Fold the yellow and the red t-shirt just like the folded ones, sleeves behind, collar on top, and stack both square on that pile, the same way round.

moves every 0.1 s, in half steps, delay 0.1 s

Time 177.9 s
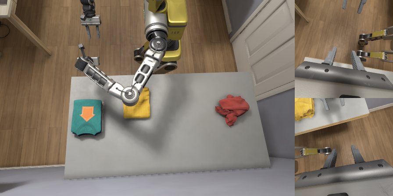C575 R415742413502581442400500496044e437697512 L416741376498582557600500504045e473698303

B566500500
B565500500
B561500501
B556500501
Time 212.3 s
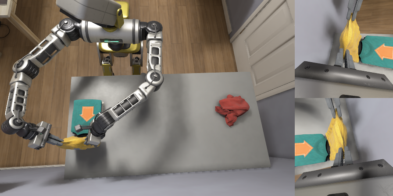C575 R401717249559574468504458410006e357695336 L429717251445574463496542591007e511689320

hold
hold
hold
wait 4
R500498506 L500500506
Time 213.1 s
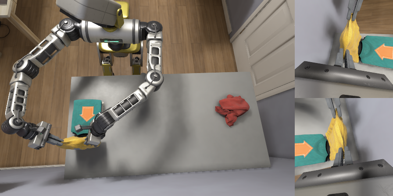C575 R401717249559574468504457410006e357695336 L429717251445574463496542591007e511689320

R499500514 L500502513
R497502521 L500502521
R496502527 L499502527498502501500
R499502533 L499502533e531494503
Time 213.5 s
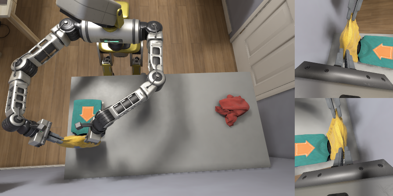C575 R401717253559574467504457410006e353696339 L429717255444574463496543590007e515689321

R498504538 L500506537e528488502
R498506541 L499506540e529492504
R497508539 L499508540
R498508538e472498532 L498508538
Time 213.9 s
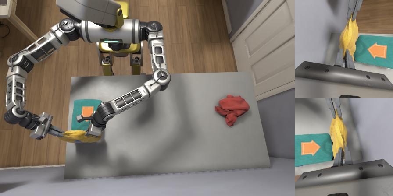C575 R400718262559574467504457410006e346697346 L429719263444574463496543590007e521687321

R500508537 L498508538
R498510538497500500500 L498510538497500500500
R497514537 L500512537
R497514537 L498514535
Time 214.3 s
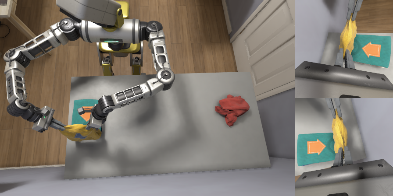C575 R400721270559573466503456410006e341698353 L429721271444574462496544590007e525687322

R498516535497498500500 L498516535497500500500
R498518535 L498518535
R498518535497500500500 L498518535497500500500
R497518534 L500518534497500500500
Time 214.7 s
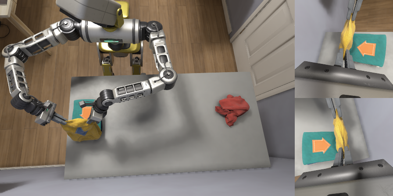C575 R400724277559573465504454411006e336699360 L428724278444573460496545589007e528687322

R499520533497500500500 L499520533
R497522531494500500500 L497520531496500501500
R497522531 L499522530494500500500
R499524530496500501500 L499524530494500500500
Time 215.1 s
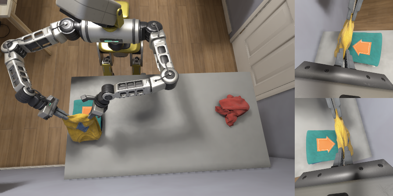C575 R399729284559571463503452412006e333701367 L428729285444572458496548588007e529688322

R500524528494500500500 L500526528494500500500
R498524525494500500500 L501524526494500500500
R498520523 L500522521
R500516516497500500500 L499516517497500500500
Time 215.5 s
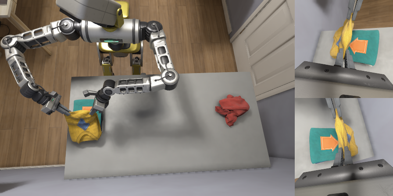C575 R399734289559570461503449414006e331701373 L428734290444570456496551586007e530690322

R499512511 L499512511
L500506506
hold
hold
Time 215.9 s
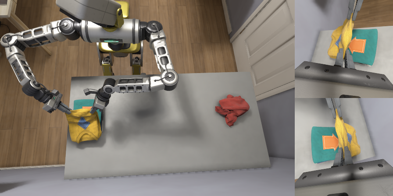C575 R399735291559570460503448414006e330701375 L428736292444570455496551586007e530691322

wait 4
R500500500
hold
R500504503 L501502504497500500500
R499506508497500500500 L501506510
R499510514496500501500 L500512516496500498500
R500512518496500501500 L500514518494500500500
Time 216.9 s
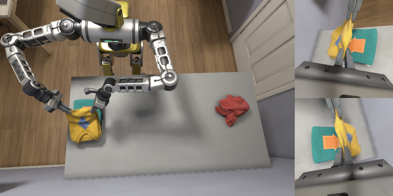C575 R399736292559569459503447415006e330701377 L428736293444570455496552585007e530692322

R499518524494498500500 L499518524494500500500
R499522527494498500500 L501520526494500500500
R499522527494500500500 L499522527494500500500
R499522527494500500500 L499522527494500500500e496510498
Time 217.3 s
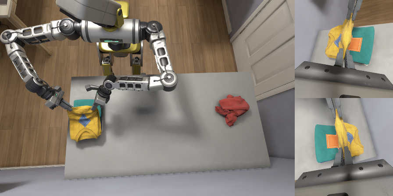C575 R399740297560568457504444417006e328701383 L428740298445568452496556583007e530695322

R499522527493500501500 L499522527494500500500
R499524527493500501500 L499522527492500499500
R498524525493500501500 L499524527492500499500
R498524525492500499500 L499524527492500499500
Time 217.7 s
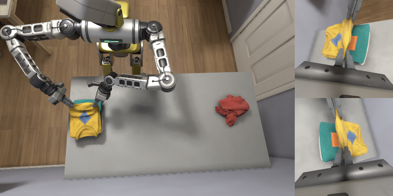C575 R399745303560566454504440420006e327700389 L427745304445566449497560580007e528699321

R499524524492500499500 L498524525492500499500
R499524524492500499500 L499524524492500499500
R499524524493500501500 L499526524492500499500
R498524525494500500500 L499526524492500499500
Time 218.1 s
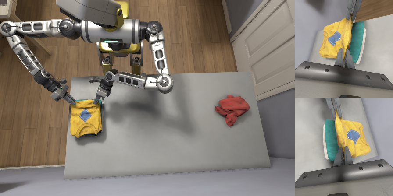C575 R399751308560563450504435424006e327699394 L427750309445563445497564576007e526704321

R498522523494500500500 L500524521494500500500
R498522520494500500500 L500520518494500500500
R499516514 L500516516
R499512508497500500500 L499512511497500500500
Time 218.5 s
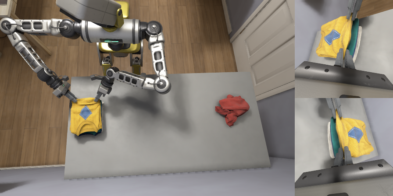C575 R398755312560561447504432426006e327697397 L427755314445560442497568573007e523708321

R500506506
R500504503
hold
L500502500
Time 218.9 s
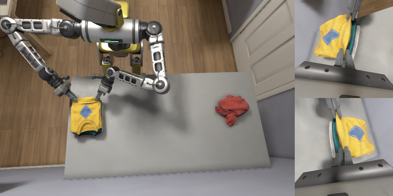C575 R398756313560560447504431427006e327697398 L427756315445560441497568573007e523709321

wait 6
R500500500500500500504 L500498500500500500503
R500500500500500500513 L502498499500500500512
L500498497
R500498500503500500509 L500496497500500500509
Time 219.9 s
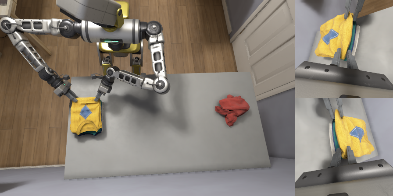C575 R398756313560560447504431427019e327697398 L427756314445560441497568573019e523709321

R499496498
R500496500 L500496500
R496498508503500500500 L503498510503500500500e502492499
R491498521506500500500 L507498520506500500500
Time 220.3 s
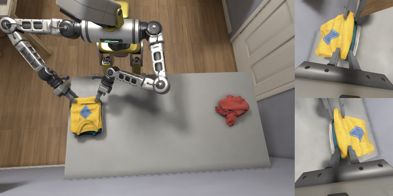C575 R398756313560560447504432426028e327697398 L427755314445560442497568573028e523708321

R487496532508500501500 L511496532511500501500
R483494535513500500500 L512494537514500501500
R485490526517500501500 L512490527517500501500
R491486511518500500503 L510488512518500500504
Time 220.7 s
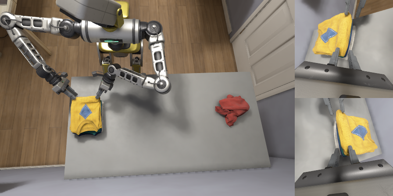C575 R395755320560565452504438421028e328694404 L429754321445564447497562578028e526708322

R494484502520500502500 L507484502518500500500
R493480501520500502500 L504480502520500502505
R493476501521500500500 L504476502520500502500
R496474501521500500504 L503474503521500500500
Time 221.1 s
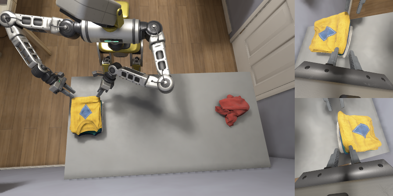C575 R393751321559571462504450413031e327694403 L431751322444571457496550587033e529704322

R498474501520500502500 L503474500521500500500
R497474500520500502500 L503474500520500502504e513472503
R499472498518500500500 L504472499518500500500
R499472496520500502504 L505472496520500499500
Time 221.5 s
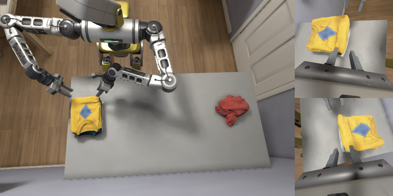C575 R393745321558577473504464407035e327696398 L431745322444576467496537593037e532698323

R501470492520500502500 L505470491520500499500
R501470483520500502500 L504470483520500499504
R501470476520500502500 L506468476520500499500
R501468470521500503504 L507466471520500499500
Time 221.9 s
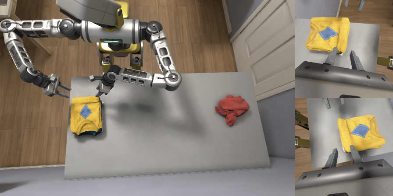C575 R393739318557580485505478403039e327699389 L432739320445581479496522597041e535694323

R502466465519500505500e509506430 L506466466520500499500
R502464462518500503500 L506466464520500499503
R503466463518500503500 L506466464518500500500
R504470468515500503500 L507470468516500500500
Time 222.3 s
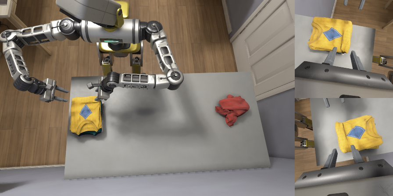C575 R393731311556583497505493400043e330700374 L434731312445583491496508600044e535692324

R502476475510500502500 L505478475512500498500
R500484482507502502503 L501484483507500499500
R499492490 L501492492
hold
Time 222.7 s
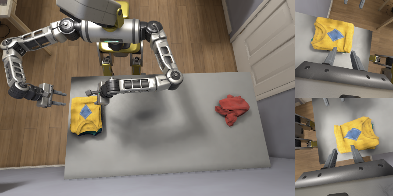C575 R394727306554584503504500400046e333700367 L435727308445584498496500600044e534692323

L500500500
hold
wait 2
B500500501
B499500506
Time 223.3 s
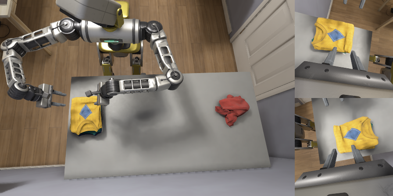C575 R394726306554584502504500400046e333700367 L435727307445584497496500600044e535692323

B499500513
B498500520
B497500526
R502500499 B496500532
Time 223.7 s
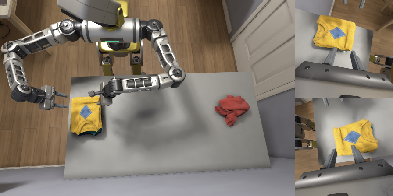C575 R399727303554584505510500400046e335700361 L440727307446584495491500600044e539692329

R503500500 B496500539
R502500499500498500500 L502500499 B495500545
B495500551
L503500500500498500500 B494499556
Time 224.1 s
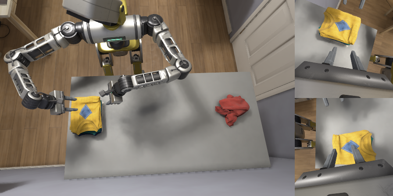C575 R414727298553584513524500403046e343700347 L453727308447584487478500597044e549692342

R501500502 B494499561
B493500565
B493500570
B492499574
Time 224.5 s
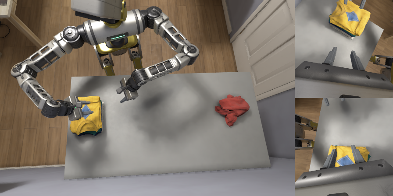C575 R435727295549584523542500409046e356700329 L473727312450584477459500591044e560692364

R500500500 B492499577
B491500580
B491500582
B491499584
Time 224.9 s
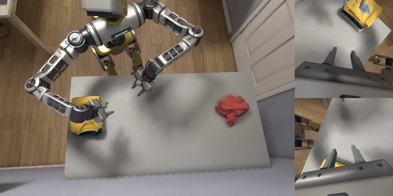C575 R462727297542584534562500421046e377700311 L494727322457584466439500579044e567692393

R500500500 B491499585
B491499586
B491499587
B491499587
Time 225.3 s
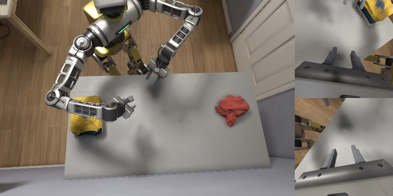C575 R489727305533584543580500440046e404700298 L514727338467584456421500561044e566692424

B491499586
B491500584
B491500582
B492499579
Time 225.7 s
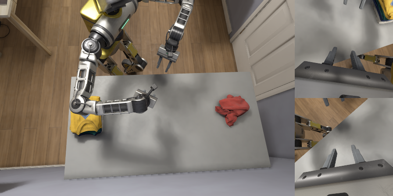C575 R514727320521584550592500461046e433700292 L530727358479584449408500539044e558692455

B492499577
B492499574
B493500570
B493500565
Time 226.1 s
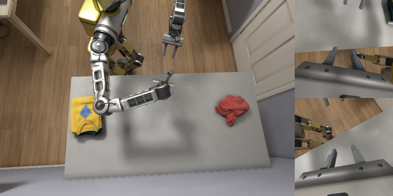C575 R531727338509584553598500483046e458700292 L538727378491584446402500518044e545692479

B494500560
R499500498 B494499555
B495499550
B495500545
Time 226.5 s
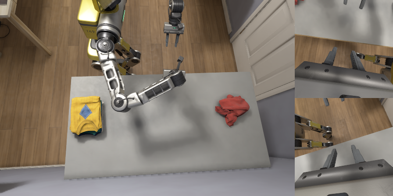C575 R541727354500584554600500499046e477700297 L542727395500584445400500501044e532692495

L499500498 B496500539
B497500532
B497500526
B498500519
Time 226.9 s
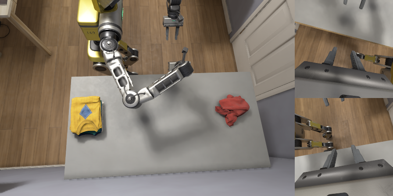C575 R546727364495584554600500509046e488700301 L543727405505584446400500491044e523692504

R499500498 B499500512
L500500497 B500500506
B504500502
B514500500
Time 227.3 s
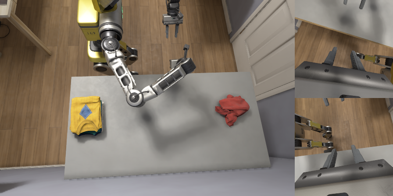C575 R548727366494584554599500512046e491700302 L543726407507584446401501489044e521692506

B527500499
B539500500
B548500500
B556500500
